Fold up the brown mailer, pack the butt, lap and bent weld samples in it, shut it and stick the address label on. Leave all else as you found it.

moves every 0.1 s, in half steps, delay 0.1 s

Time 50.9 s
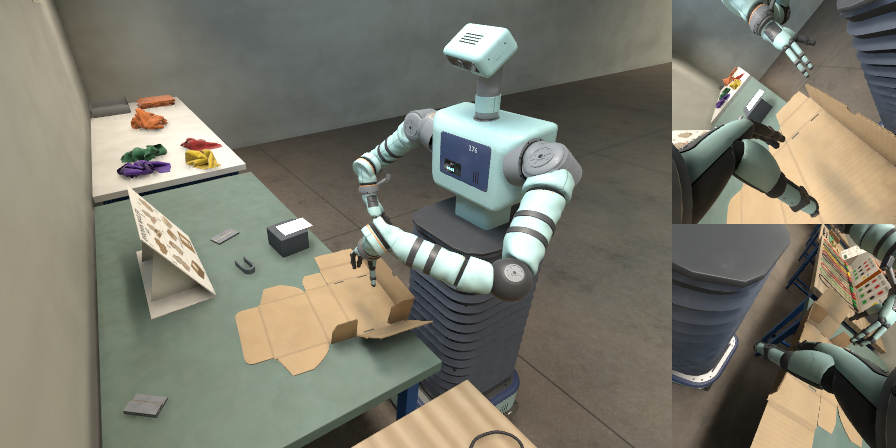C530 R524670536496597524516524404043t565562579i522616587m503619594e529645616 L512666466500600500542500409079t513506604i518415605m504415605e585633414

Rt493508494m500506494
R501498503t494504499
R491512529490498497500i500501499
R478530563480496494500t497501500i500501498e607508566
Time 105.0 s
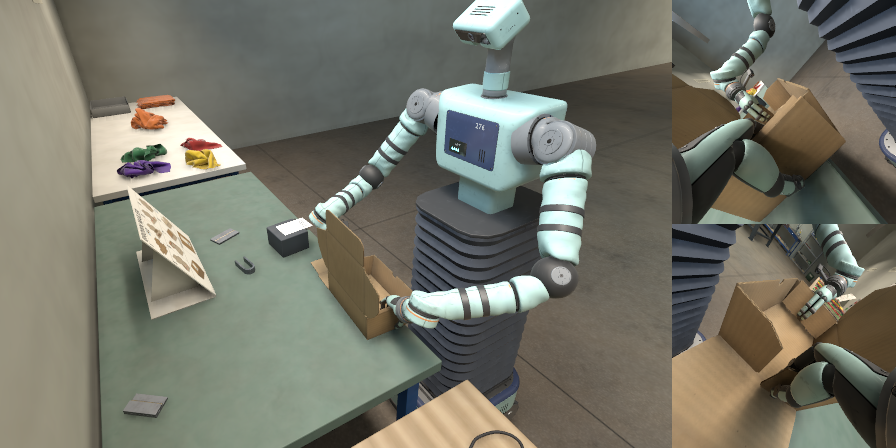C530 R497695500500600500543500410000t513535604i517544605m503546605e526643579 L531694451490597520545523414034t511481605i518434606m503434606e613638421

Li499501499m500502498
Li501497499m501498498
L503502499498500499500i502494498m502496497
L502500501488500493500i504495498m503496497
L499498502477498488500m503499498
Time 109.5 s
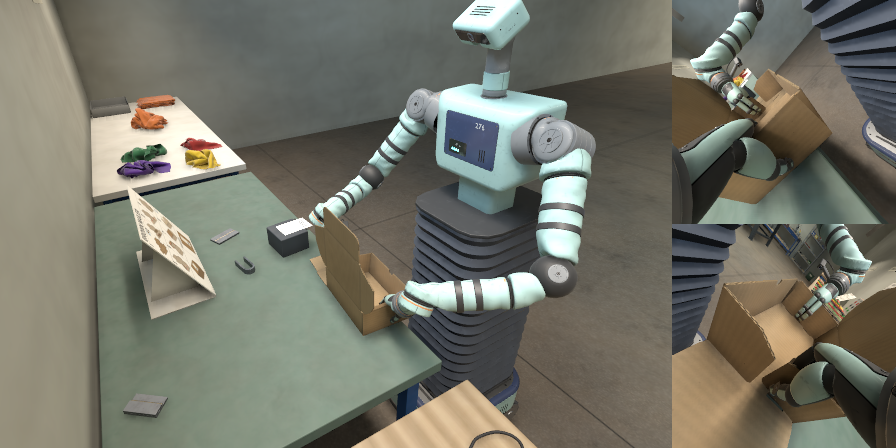C530 R497695500500600500543500410000t515535604i517545605m502544604e526643579 L531695451496600509546510412010t511458602i517435608m504436605e611636419

Rt503525487m503494497 L503496499512500507500t503475489
Ri499482491m502492496 L503496499512500507500t503473487i500506497m501517494
Ri498483492m499490494 L503496499511500508500t504472485i500503499
L503496499511500508500
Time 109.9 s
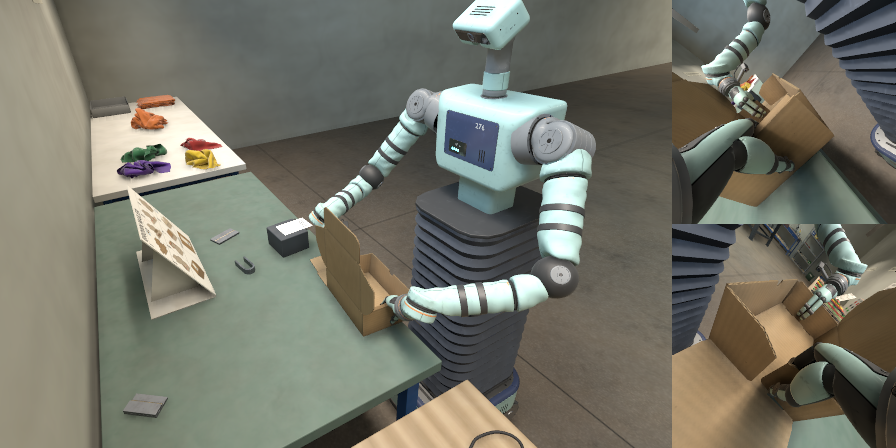C530 R497695500500600500543500410000t515535604i518545605m504544604e526643579 L531695450493599515546517413007t510460604i517439604m504440606e612637420

Ri498482491m501491495
Rm503493496 L502498501509502505500
hold
Rt502525487i497484492
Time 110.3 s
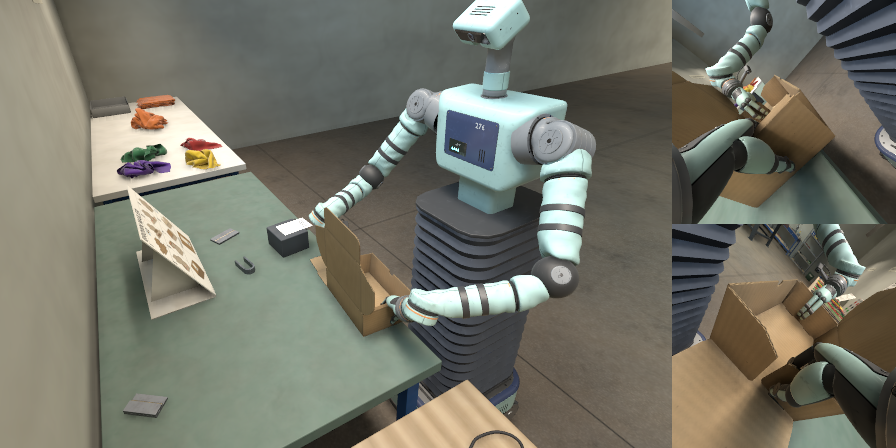C530 R497695500500600500543500410000t515535604i520545605m503544604e526643579 L531695450491598517546519413008t510461605i517439604m504440606e613637420

Rm501491495 Lt500484494i500493500m500498500
Lt497506500i500488500m500490500
Lt499504500i500488500m500491499
Ri497483491m502492496 Li500489499m500493498
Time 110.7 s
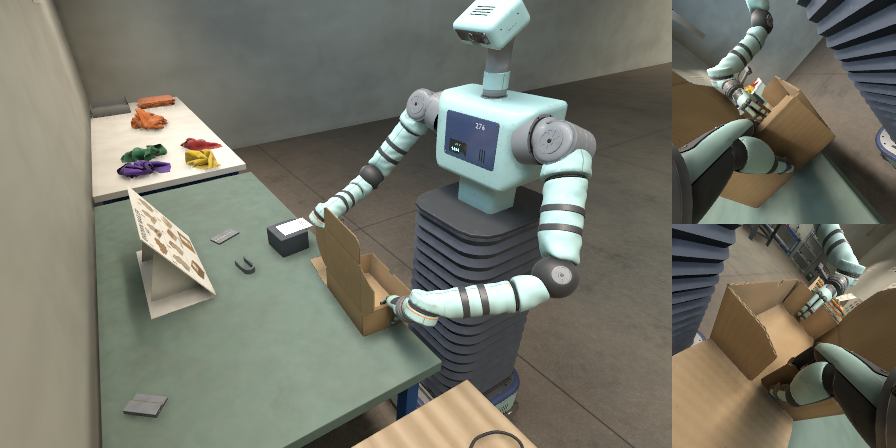C530 R497695500500600500543500410000t514535604i519545605m502544604e526643579 L531695450491598518546520413020t509463605i517430604m504432607e613637420

L503498499i500496499m500497497
Li500504500m500503498
Li500505500m500509499
Li500503500
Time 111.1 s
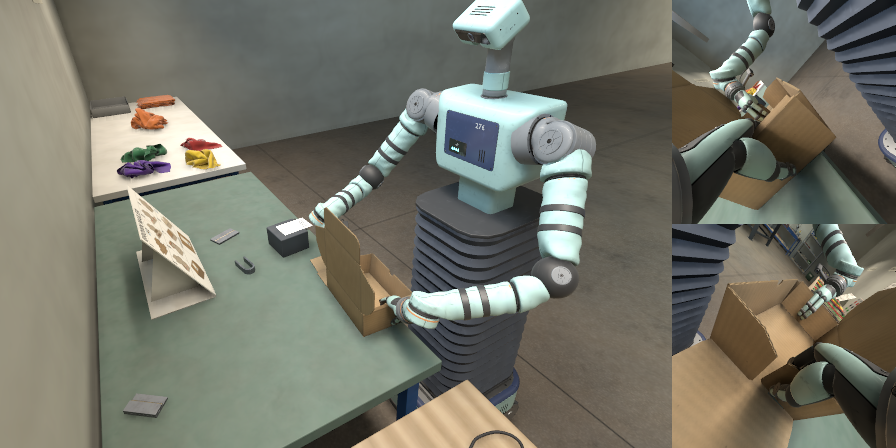C530 R497695500500600500543500410000t514535604i519545605m503544604e526643579 L531695451490597520545523414026t509465605i517426604m504427604e613638421

hold
Lt500499499
Li500501500
Lm500502499
Lt500498500
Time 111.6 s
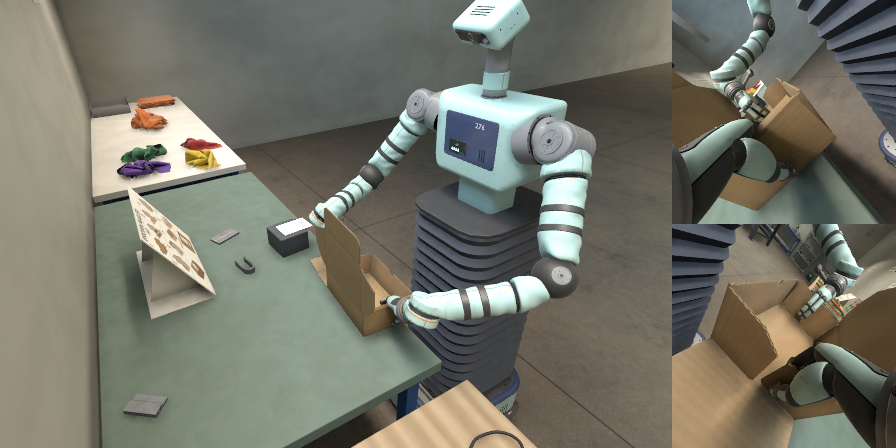C530 R497695500500600500543500410000t514535604i519545605m503544604e526643579 L531695451490597520545523414023t509466604i517428604m504432605e613638421

L502498501498500499500
L501498503488500493500
L500496504477500488500
L499496506474500486500
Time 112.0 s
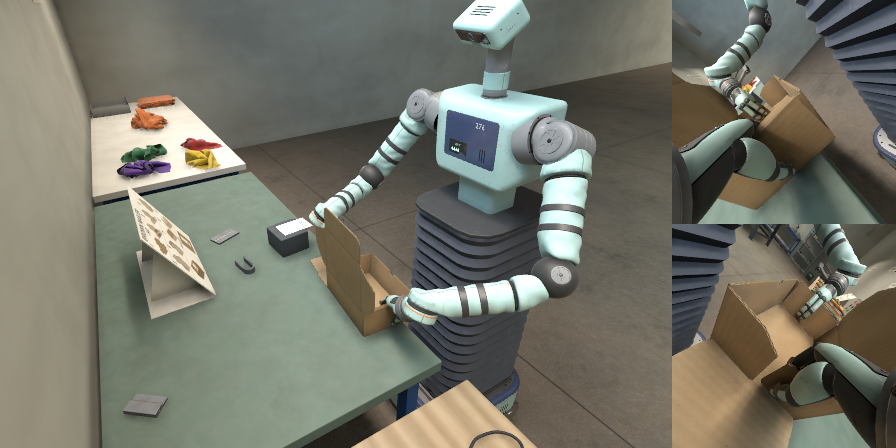C530 R497695500500600500543500410000t514535604i519545605m503544604e526643579 L531695451493599514546515412022t509465605i517428604m504432604e612637420

L499498506472500485500
Rt501525487m501491495 L498498504474500486500
L498496504477500488500
L499496502484500492500
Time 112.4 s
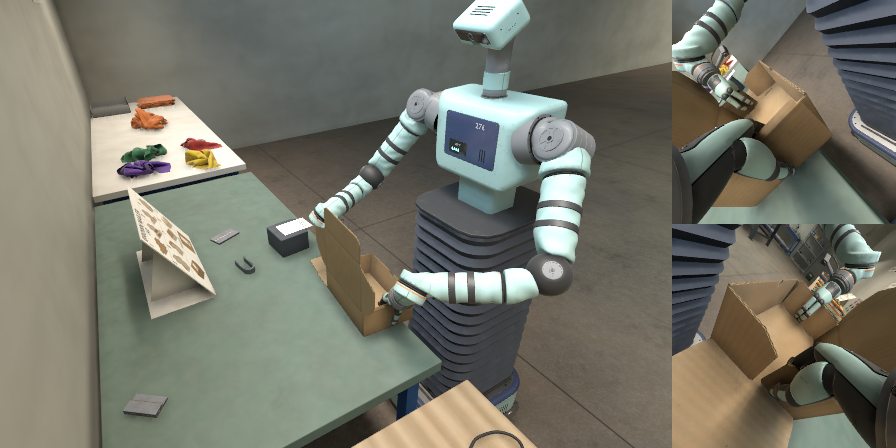C530 R497695500500600500543500410000t514535604i519545605m502544604e526643579 L531695451504600494546493412022t509465605i517428604m504433604e607633418

L501498503493500496500
hold
hold
hold
hold
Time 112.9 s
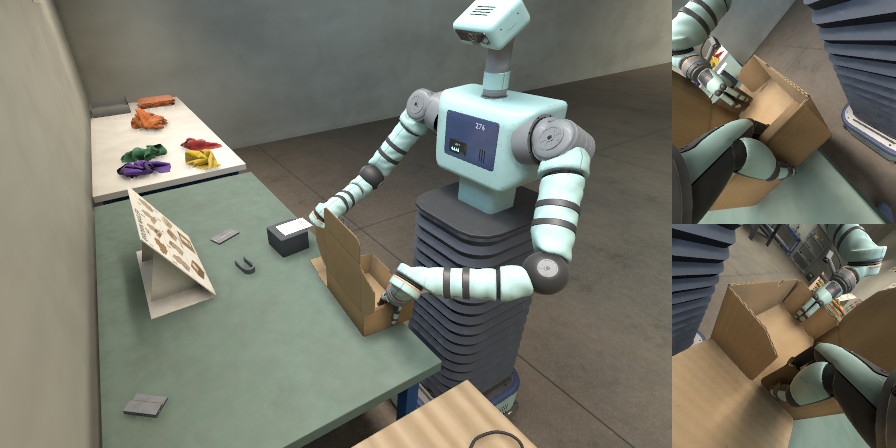C530 R497695500500600500543500410000t514535604i519545605m501544604e526643579 L531695451506599488546487412022t509465605i517428604m504433604e605632417

hold
L501500503
L501500503498500499500
hold
Rt500525487i497482491
hold
Lt497513502i501507502m499507502
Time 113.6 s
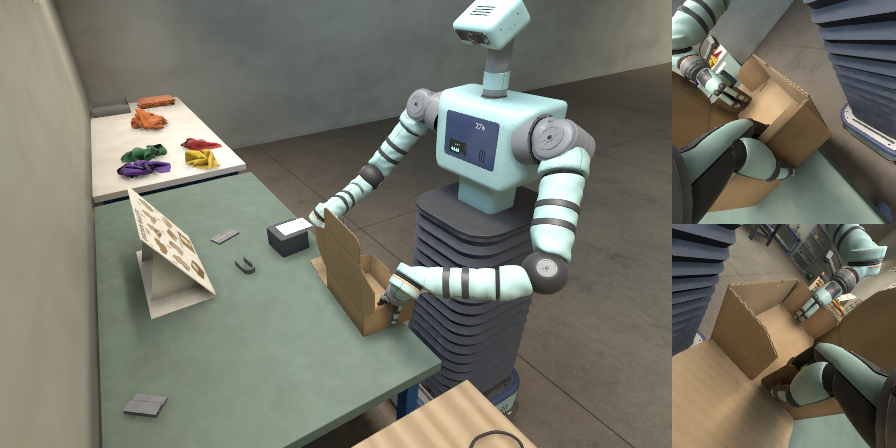C530 R497695500500600500543500410000t513535604i518545605m501544604e526643579 L531695451507599488546486412022t509465605i517428604m504433604e605632418

Ri498481490 Lt496521502i502507502
Li501507502
Lt500502500i500507501
Lt501493500i500507501
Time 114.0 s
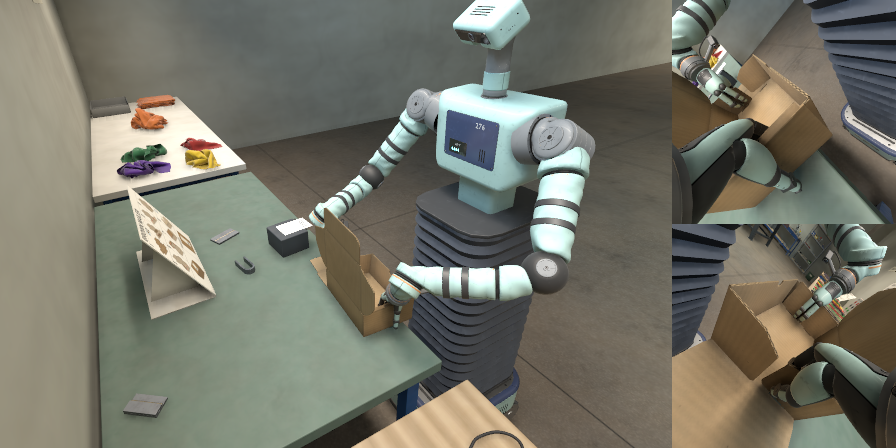C530 R497695500500600500543500410000t513535604i518545605m501544604e526643579 L531695451507599488546486412033t506483607i519437606m503438606e605632418

L501498498t502491499i499508500
Li499509499
Li499510499
Lt500499500i500510499m500502501
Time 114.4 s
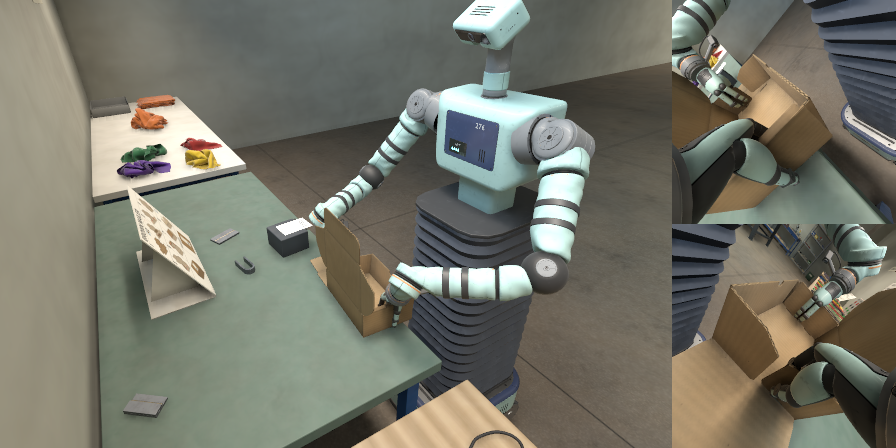C530 R497695500500600500543500410000t513535604i518545605m501545604e526643579 L531695451507599488546486412020t507474606i518442607m503440606e604632418

Li500508499
Rt500524487m503489494
hold
Lt500499500
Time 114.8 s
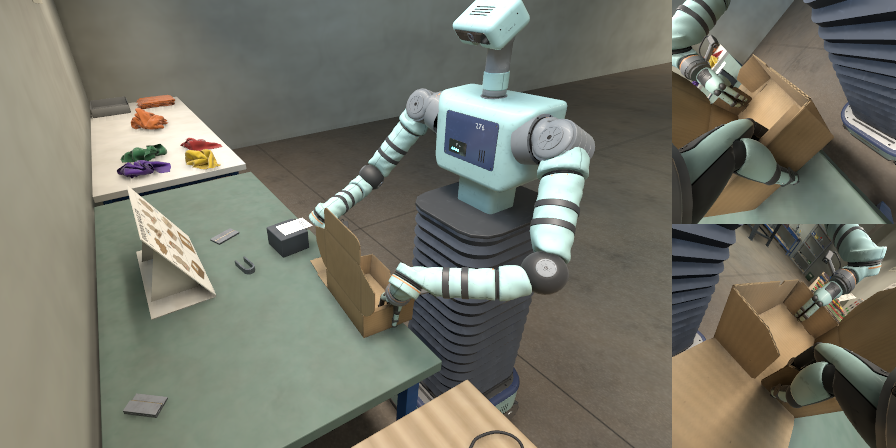C530 R497695500500600500543500410000t513535604i518544605m503545604e526643579 L531695451507599488546486412017t507474606i518446607m503441607e604632418

Rm501490495
hold
Rt501525488m499491496 L502498501502500501500t505490498i499506498m500508498
L503498499505500503500
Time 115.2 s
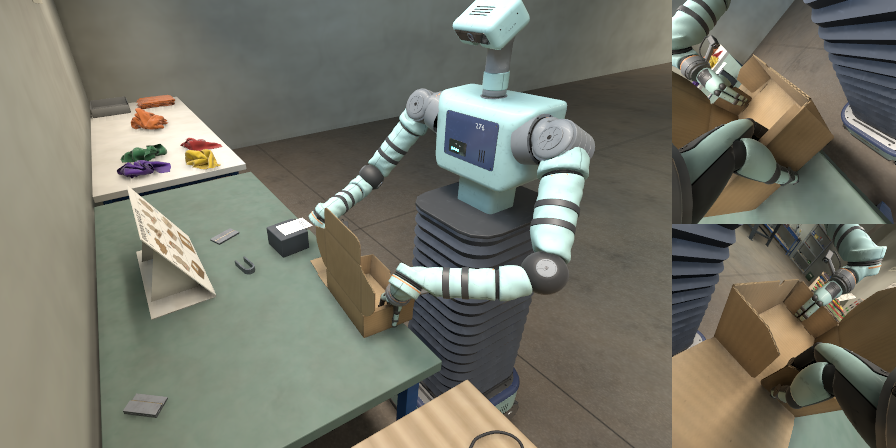C530 R496695500500600500543500410000t513535604i518544605m506545604e526643579 L531695451506599488546486412016t507473606i518446607m503442607e605632418

L503496499509500505500m500507499
L501496498509500505500t503490497i500508498m501502499
L501498498509500505500t504479492i499514495m501505497
L502498501511500506500t505470485i499520491m501509495
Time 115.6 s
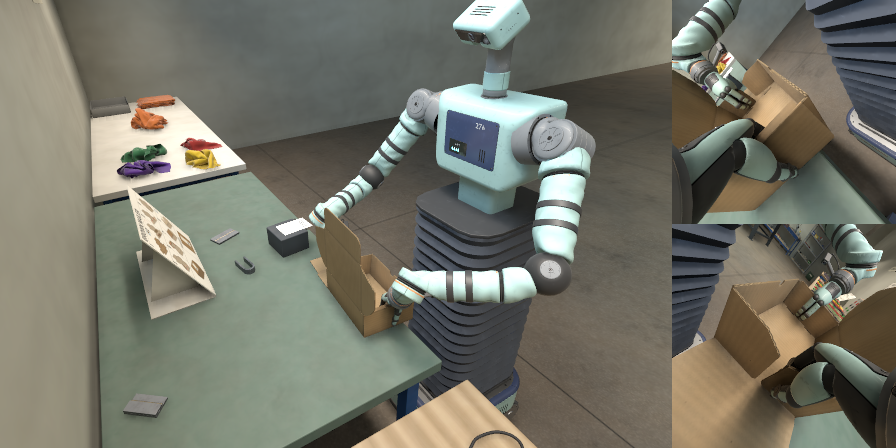C530 R497695500500600500543500410000t512535604i518544605m503545605e526643579 L531695451503600494546493412007t511468605i518448606m503447606e606633418

L502498501511500506500t505468484i499521491m500509496
L500496500508500506500i498521491
Rt502526487m501491495 L501496503508500506500t504471485
L501496503509500505500i500521490
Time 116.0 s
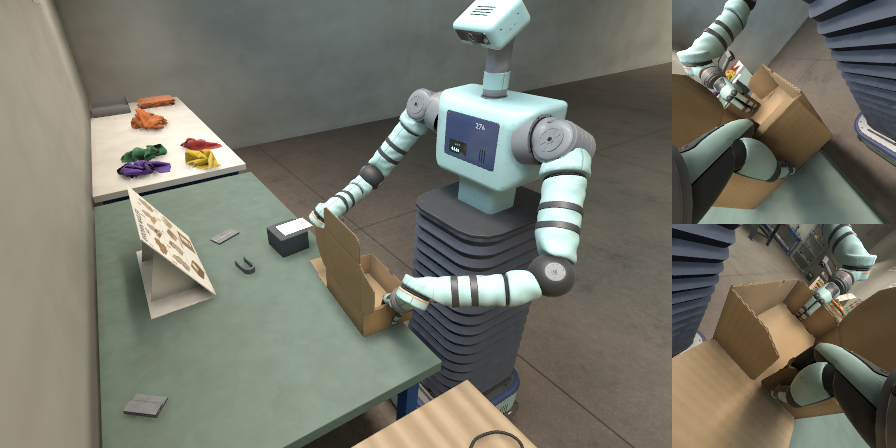C530 R497695500500600500543500410000t512534604i518544605m503544605e526643579 L531695451499600501546502411003t510465605i517449606m503448605e609634418

L502496501509500505500
L502498501511500506500
L502498501511500506500
L502496501511500506500
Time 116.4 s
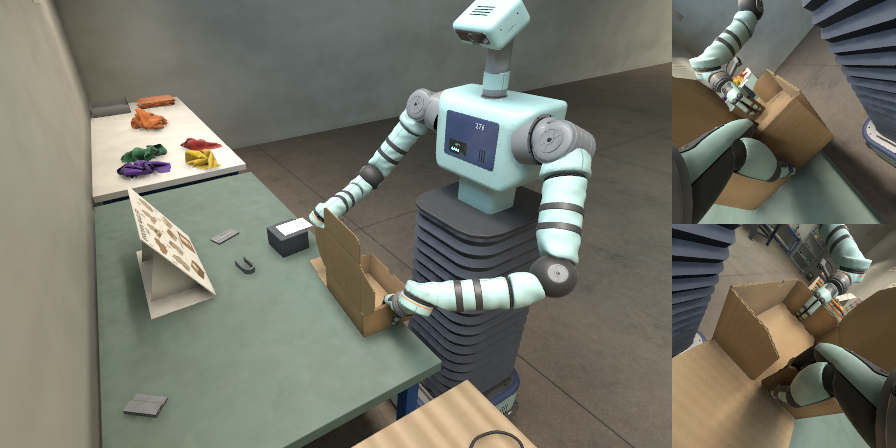C530 R497695500500600500543500410000t512534604i518544605m502544604e526643579 L531695451496600509547509412003t510465605i517450606m503448605e611635419

L502496501511502506500
L502496501510502507500
L502496501510500507500
L502496501511500506500
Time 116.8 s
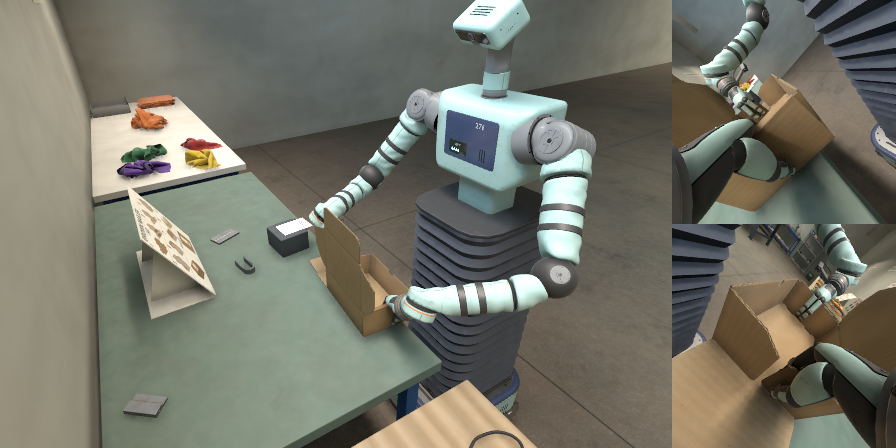C530 R497695500500600500543500410000t512534604i518544605m502544604e526643579 L531695451492598516546518413003t510465605i517450606m503448605e612637420

L502496501511500506500
hold
hold
hold
hold
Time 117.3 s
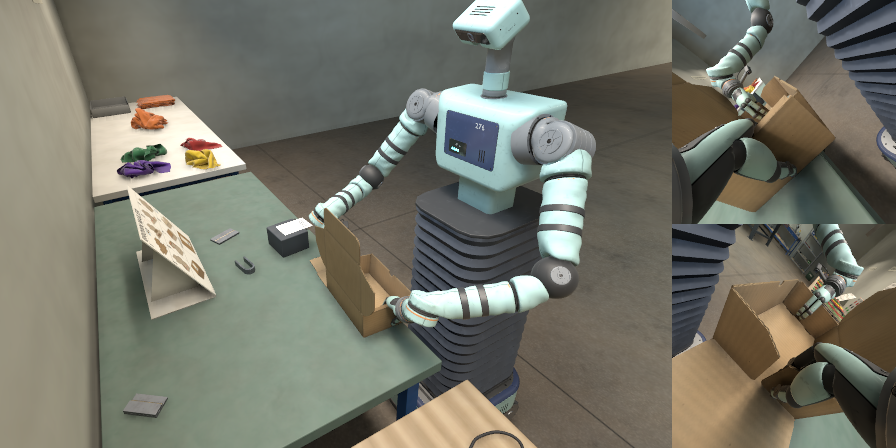C530 R497695500500600500543500410000t512534604i518544605m502544604e526643579 L531695451491598518546520414003t510466605i517451605m503449605e613637420

L501492503
L503490504
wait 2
L502494501505502503500
Lt504469484i499519491
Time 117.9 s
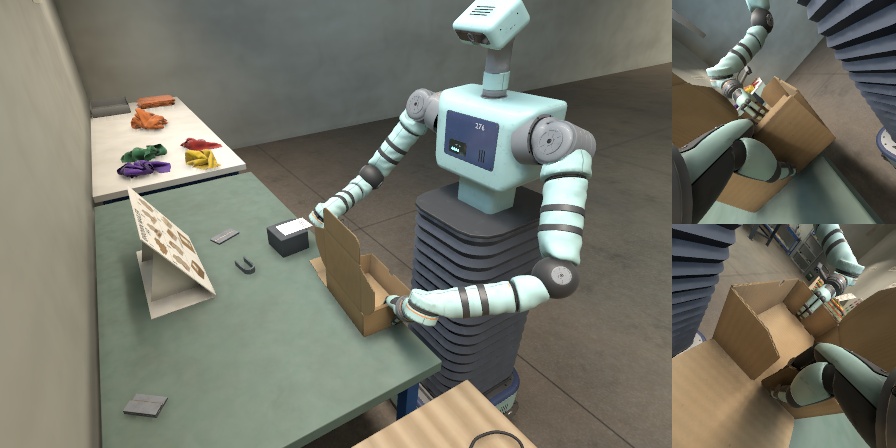C530 R497695500500600500543500410000t512534604i518544605m502544604e526643579 L531695451491598518546520414004t510466605i517451605m503449605e613637420

L502496501t503474488i500516493m500505497
L502500501506502506500t502479491i499512495m500504498
L504504500509502505500t501482493i496509497m500502499
L504508500509500505500t501484494i497508497
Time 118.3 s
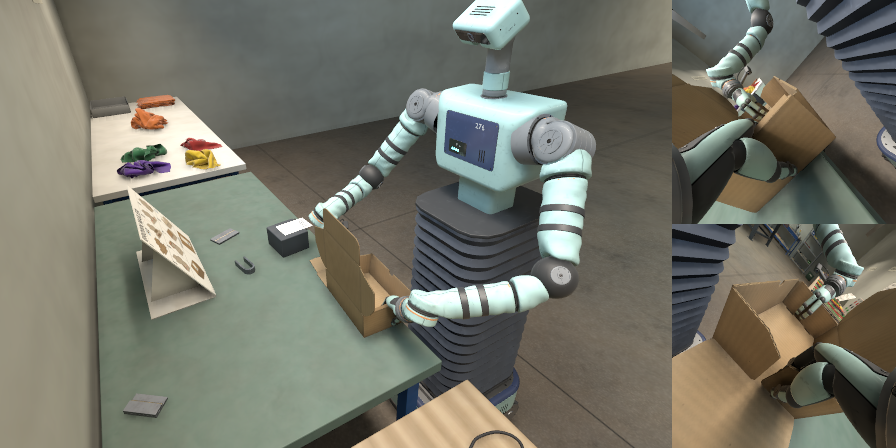C530 R497695500500600500543500410000t512534604i518544605m502544605e526643579 L531695451490598519545522414004t510467605i520451605m503449605e613638421

L503514499509500505500t501485495i498507498m500501500
Rt503526487m502490495 L504518497t501486496
L504520497504502500500t504486496
L504520497501502498500t504487496i500506498
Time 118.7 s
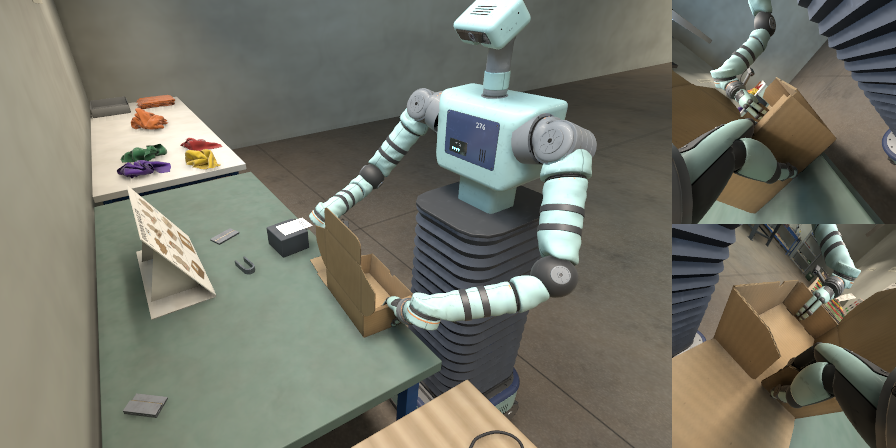C530 R497695501500600500543500410000t512534604i518544605m503544605e526643578 L531696451488597521546524414006t509468605i518451606m503449605e613638422

Rm500491495 L504520497496502498500m500500499
L504518497496502498500
L504518497496502495500t503488496
L503518499494502494500t503489497i499506498
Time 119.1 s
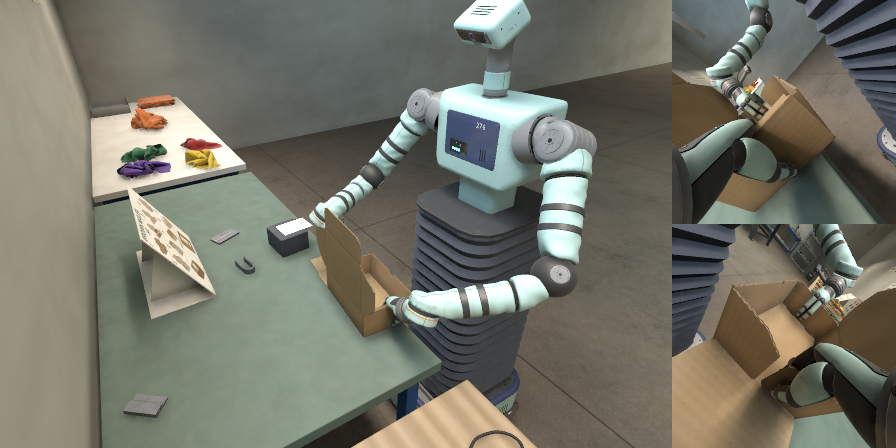C530 R497695501500600500543500410000t513534604i518544605m503544605e526643578 L531696451490598518546520413005t510467605i518450606m503448605e612638421

L503518499496500495500
hold
hold
L504506502507500504500t503491497
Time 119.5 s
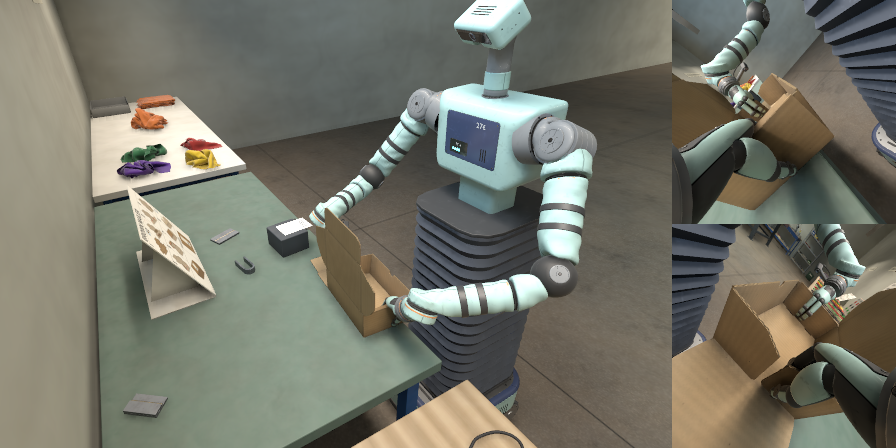C530 R497695500500600500543500410000t513534604i518544605m503544605e526643578 L531696451492599515546517413005t510466605i518449606m503447605e612637420

L504498502514500508500
L502504501512502507500
L504512500507502504500i500504499
L505516498
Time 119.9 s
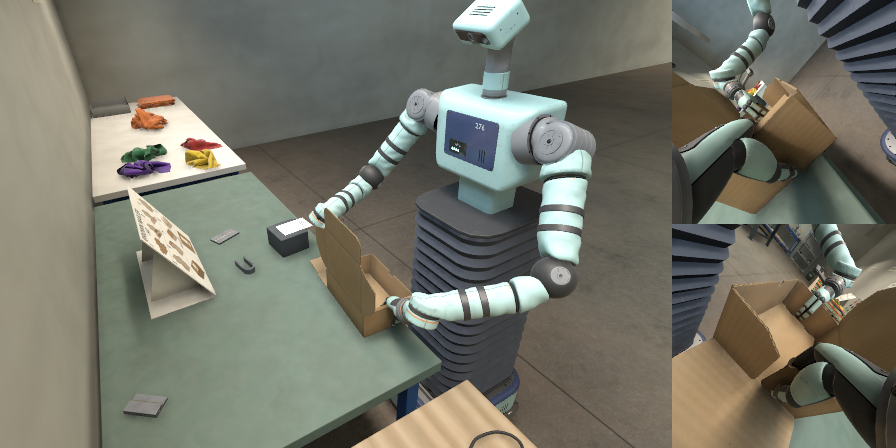C530 R497695500500600500543500410000t513534604i518544605m503544605e526643579 L530696451488597521545524414007t510469606i518451605m503449604e613638422

L505518498
L505518498501500498500i500505498
L505518498499500497500
L505518498497502496500
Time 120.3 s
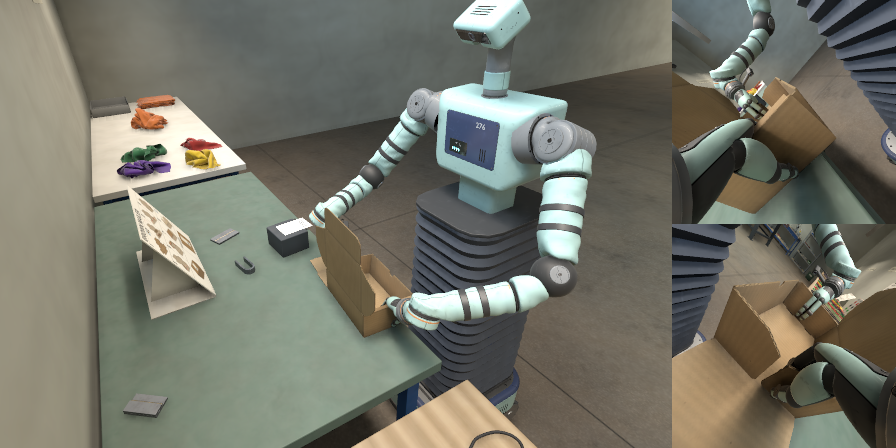C530 R497695501500600500543500410000t512534604i518544605m503544605e526643578 L530696451489597520546523414006t510469605i518451605m503449604e612638421

Rt504527486 L505518498496502495500
L505518498494500494500
L504518500493500496500
hold
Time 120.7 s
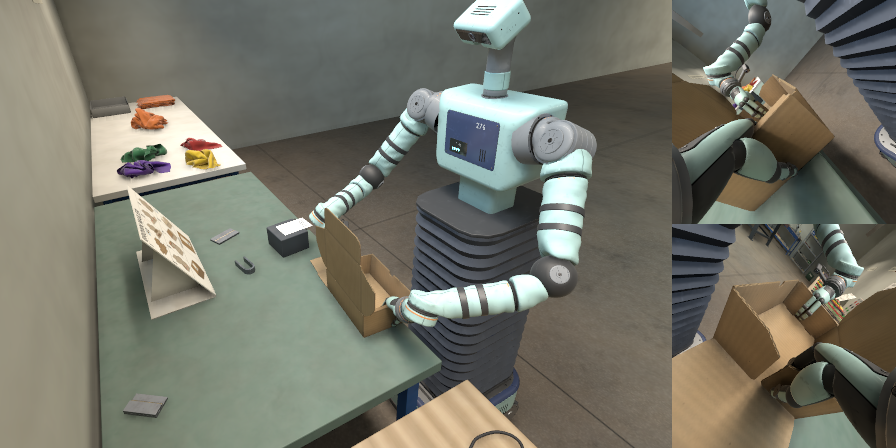C530 R497695500500600500543500410000t513534604i518544605m503544605e526643578 L531696451491598516546518413005t510466605i518449606m503448604e612637421

hold
L505518498496502495500t502493498i499505499m500501500
L505518498494502494500t501498500i500502500
L506518497492500494500t500501500i500500499m500500499
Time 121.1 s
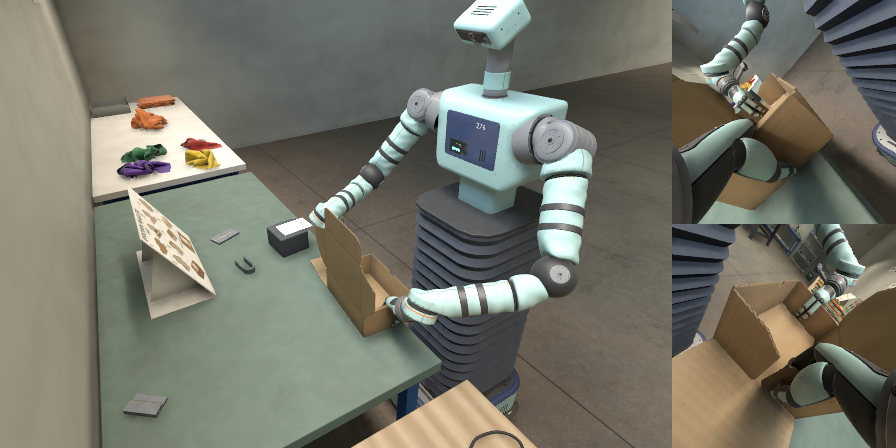C530 R497695500500600500543500410000t513535604i518544605m503544605e526643578 L531696451492599514546516413005t511466605i518449606m503447605e612637420

L505518496490500493500t500502500i500500499m500499500
L506516494488500493500t500503500i500499500m500499500
L506516492486500492500t500504500i500499500m500498500
L506516492485500490500t500507500i500497500m500495500
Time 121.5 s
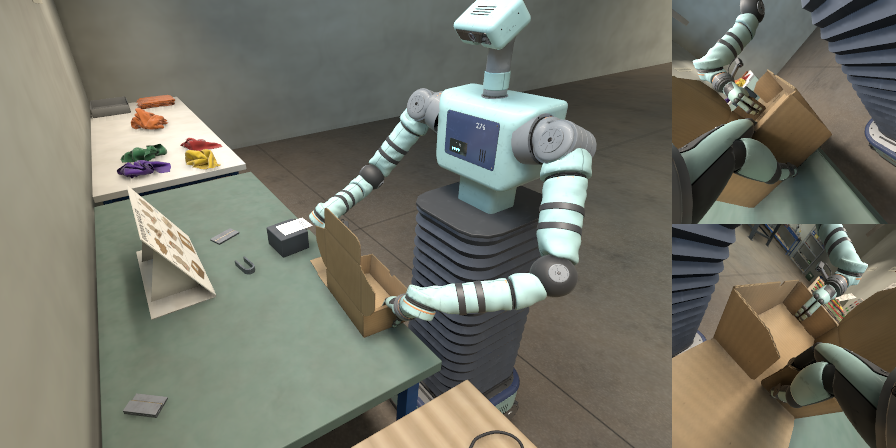C530 R497695500500600500543500410000t513535604i518544605m503544605e526643578 L531696450495599509546510412010t510467605i519445606m503444605e611636419

L506514492487500491500t501514500i499492499m500489500
L506514494490500493500t502517499i499486498m501486499
Lt502517499i499483497m501483499
L504516497i499489499m500492500
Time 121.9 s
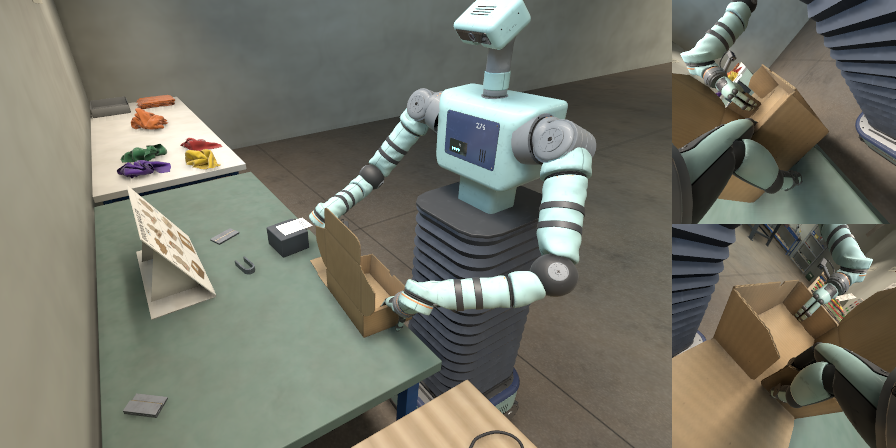C530 R497695500500600500543500410000t513535604i518544605m503544605e526643578 L532696449499600502547502412033t511480605i518436605m503433605e610634418

Li500498500m500499500
Rt503521491i498486493m501493496 Li500504501m500504500
R500500500t501507498i499495498m501497499 Li500505501m500505500
R500498500t500499500i500501500m500501500
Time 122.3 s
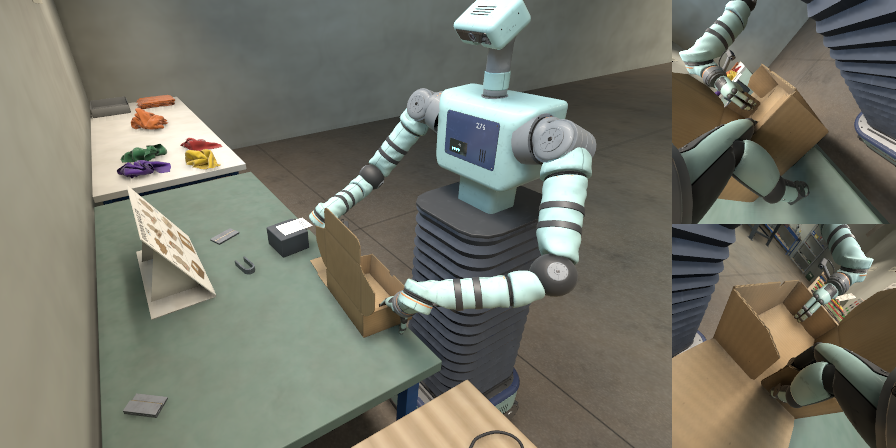C530 R497695500500600500543500410000t513534604i519544605m503544605e526643578 L532696449499600502547502412051t513491604i518427605m503426605e610634418

R500496500t500499500i500502500
R500494500t500499500i500502500m499502500
R500488500t500499500i500502500m500503500
R502478501t500495499i500505500m500506500
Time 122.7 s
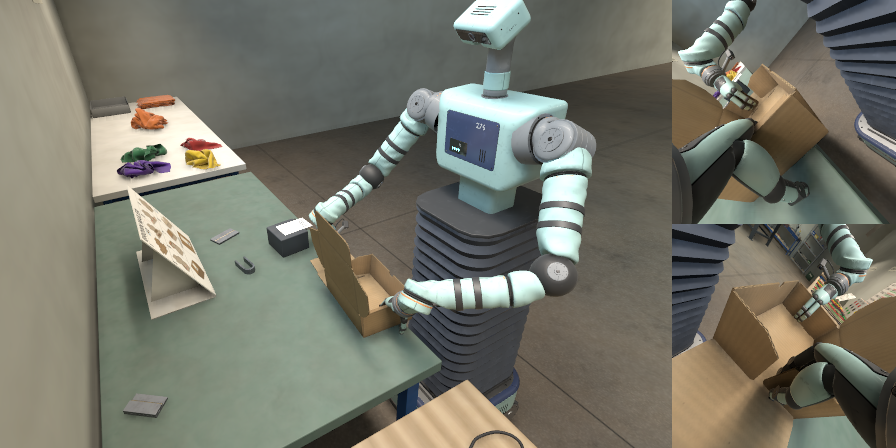C530 R497694501500600500543500410002t513532605i519546605m502547605e525643579 L532696449499600502547502412048t513491604i517430605m503430605e610634418

R502448505498502499500t500489499i500511500m500511500
R501424512497504501500t500485499i499516500m500515500e488490530
R502430526494510499500t500482500i499518500m501516500 Le496498498
R503448545490516497500t500482500i499518500m501518500
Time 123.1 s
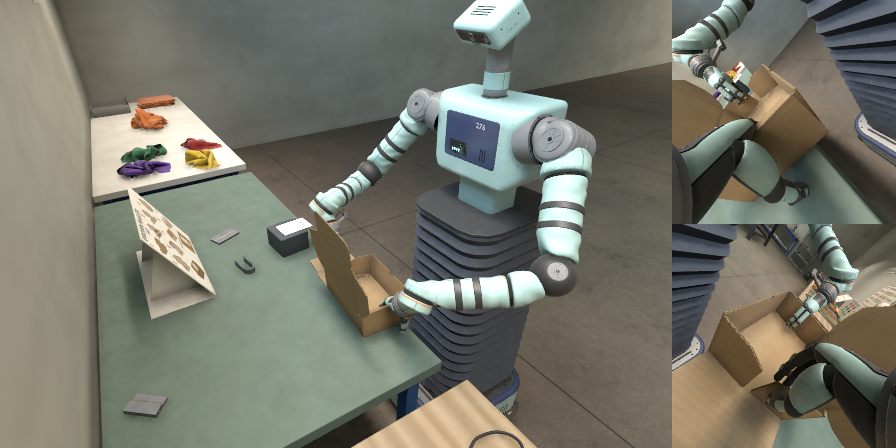C530 R497684502500600499541499409022t513522604i518557605m502557605e524641583 L532696449499600502547502412048t513491604i517430605m503430605e610634418

R505468564487520495500t500483500i500516500m501516500
R509488577482524495500
R508500586480530496500
R510506592480532496500e592512583
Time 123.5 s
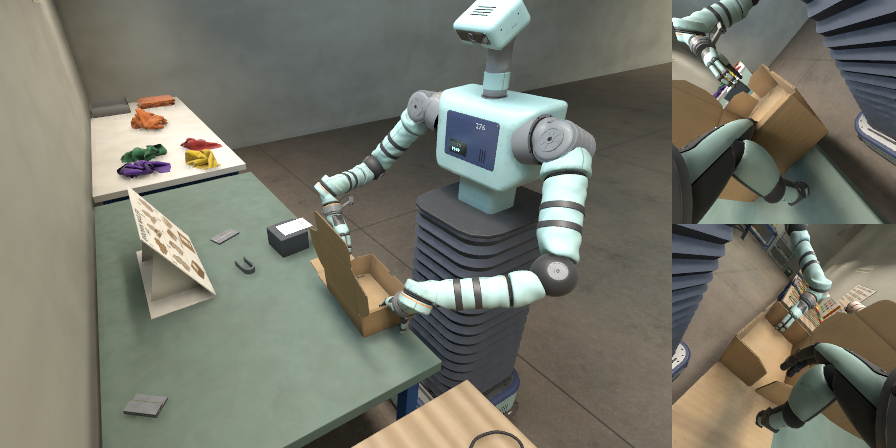C530 R499676517501599487524487404064t513502604i518578605m503578605e536642604 L532696449499600502547502412048t513491604i517430605m503430605e609634417

R509510593480530494500e598508571
R507514592480528496500
R502520590477526497500
R494528588475522496500
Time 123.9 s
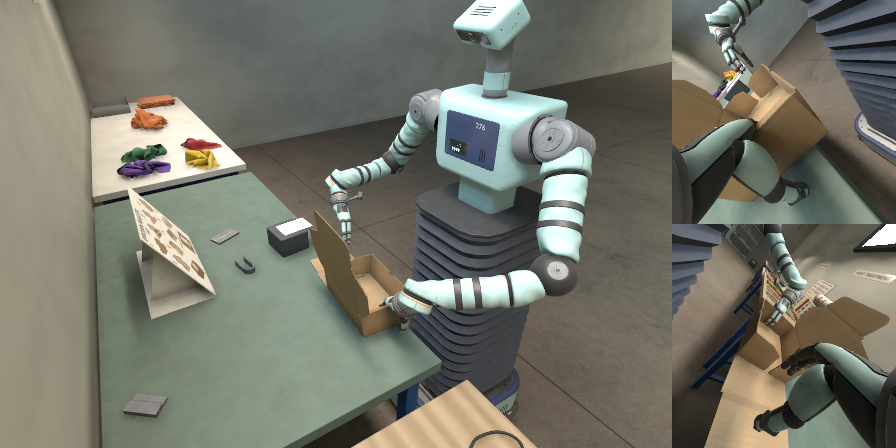C530 R501679537499596470502470404065t513500604i518578605m504578605e557643617 L532696449499600502547502412048t513491604i517430605m503430605e609634417

R485540583471516498500
R476550578468510501500e534516487
R471556571468504501500e505520473
R470554561472502501500
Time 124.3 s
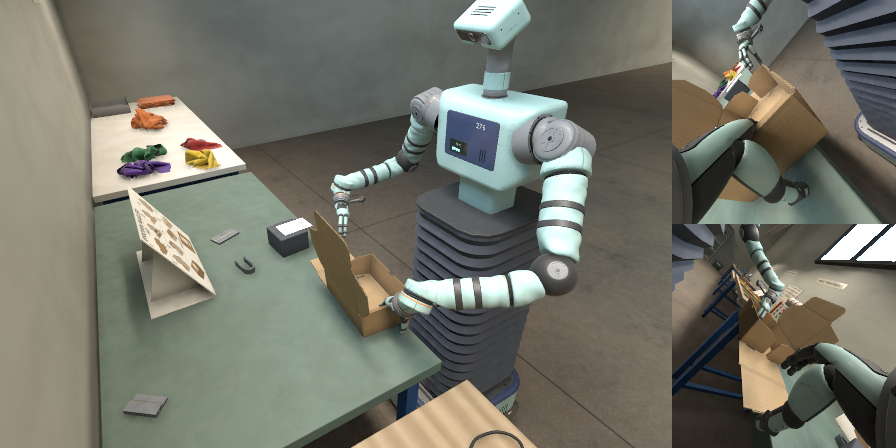C530 R498686552496588452493452413066t513500604i518578605m504578605e565644617 L532696449499600502547502412048t513491604i517430605m503430605e609634417

R479536539481502501500
R490516515492500502500
R496504503
hold
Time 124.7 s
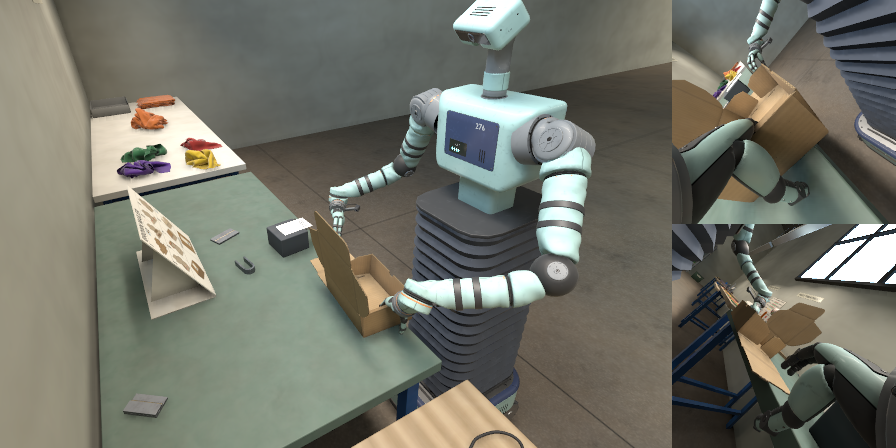C530 R494694561494579438493438422066t513500604i518578605m504578605e561647613 L532696449499600502547502412048t513491604i517430605m503430605e609634417

hold
hold
hold
R499500497
hold
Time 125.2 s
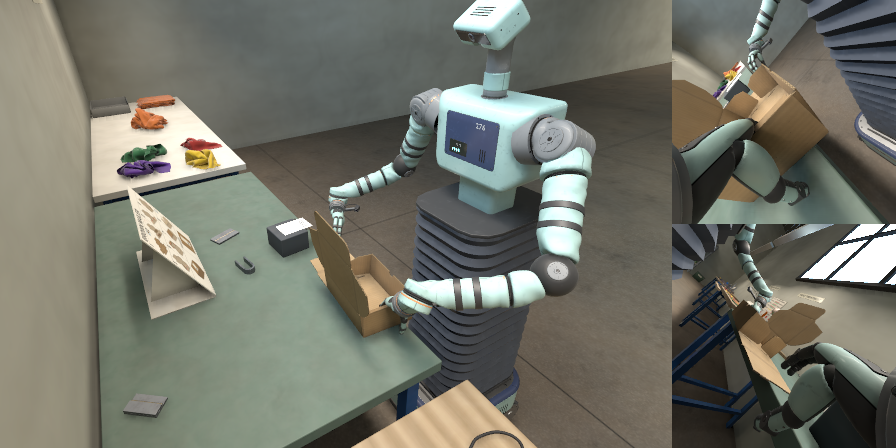C530 R494695561494579439493439421066t513500604i518578605m504578605e561647613 L532696449499600502547502412048t513491604i517430605m503430605e609634417

hold
hold
R500520496484500500500 L505516496502502501500
R501540494472500501500 L506516494507502504500
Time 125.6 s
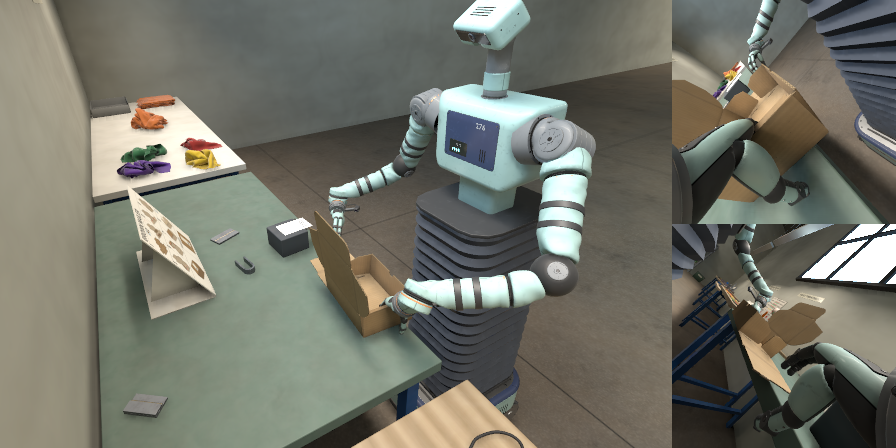C530 R494695561494578438493437422066t513500604i518578605m504578605e561647613 L532696449498600502547503412048t513491604i517430605m503430605e609634417

R502536492479500500500 L507516490510500503500
R503522490 L507516490510500503500
R507512488 L509516491507500504500
R507504483 L508516493505500503500
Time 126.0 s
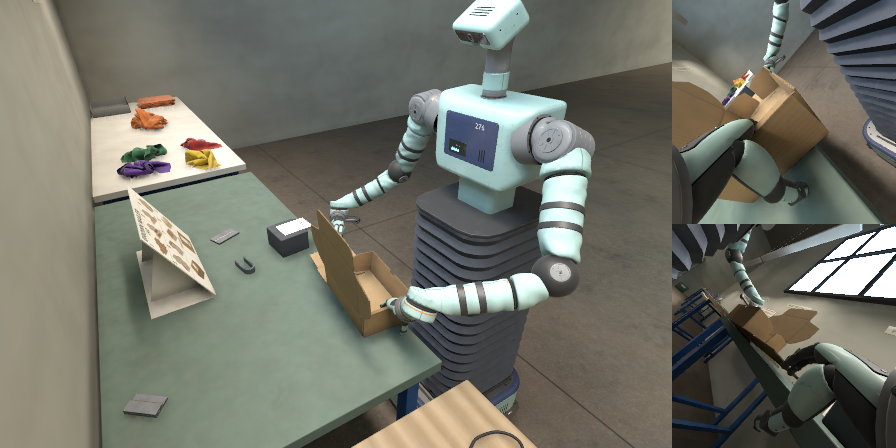C530 R494703559494569428493428431066t513500604i518578605m504578605e555650605 L532696448494599511546513412048t513491604i517430605m503430605e612635418

R511496474 L506516494504500500500
R515490467
R514486469
R512482473
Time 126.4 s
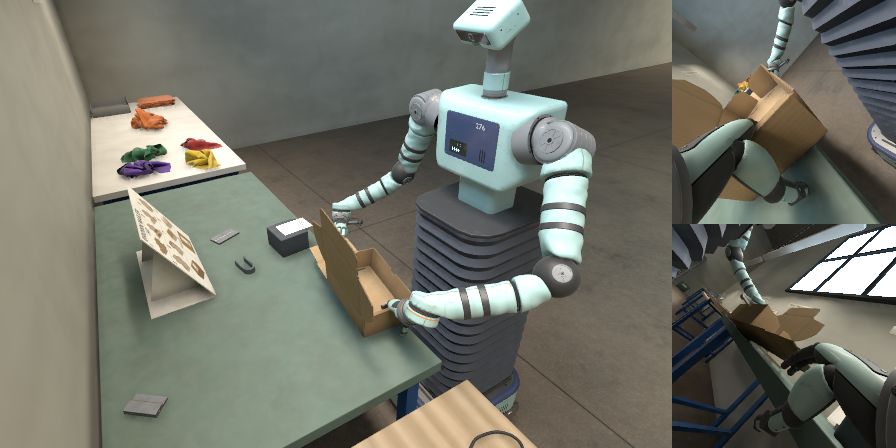C530 R497702554494570428493428431065t513500604i518578605m504578605e558651604 L532696448493599514546515413048t513491604i517430605m503430605e612636418

R509456475502498501500 L505516498496500498500
R507430479504494500500
R509426475503492499500 L504514500496502495500
R509434471503492499500 L504514502491502495500
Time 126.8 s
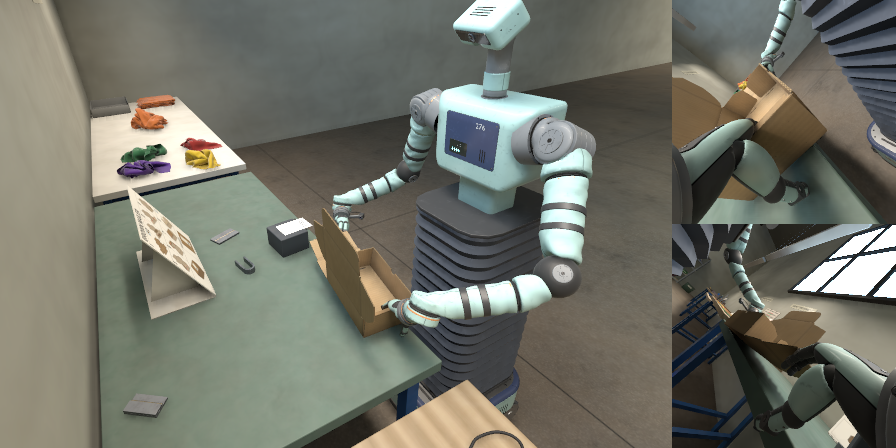C530 R499691549496572430495430429065t513500604i518578605m503578605e564650607 L532696448494599513546514412048t513491604i517430605m503430605e612636418

R505452469507488499500 L501514503488500493500
R500468466512484499500 L500514504486500492500
R496476466513482500500 L500514504486500492500
R495478463515482501500m500501500 L500514504486500492500
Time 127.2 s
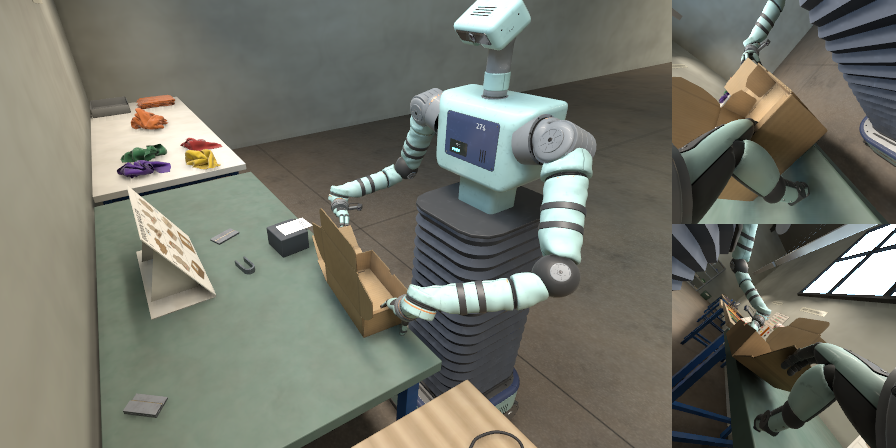C530 R500682541504577436504436423065t513500604i518578605m504578605e560648611 L532696448497600505547506412048t513491604i517430605m503430605e610634417

R498466453517482502500 L502514501489500494500
R501454444519480503500
R504454434519482503500m500502500
R507458427517482502500
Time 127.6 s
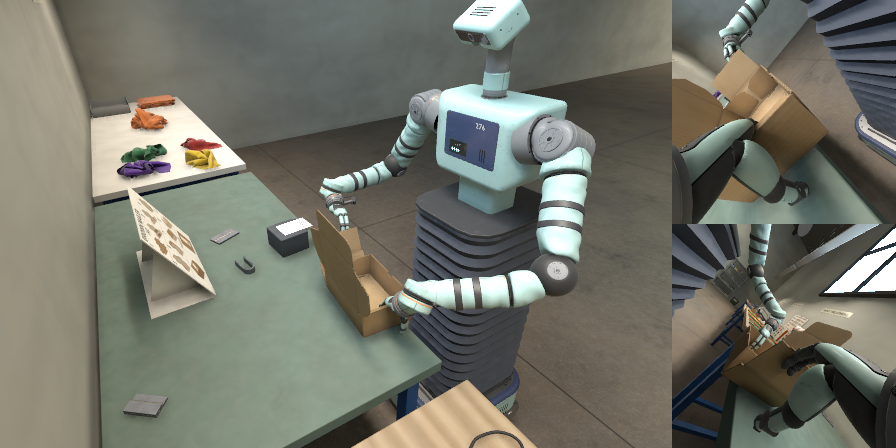C530 R499675532510584447515446417065t513500604i518578605m504578605e552645611 L532696449499600502547502412048t513491604i517430605m503430605e609634417

R512464422516482504500m500502500
R515472422515482506500m500502500
R512486427510482503500m500502501
R507498436504482500500m500501500
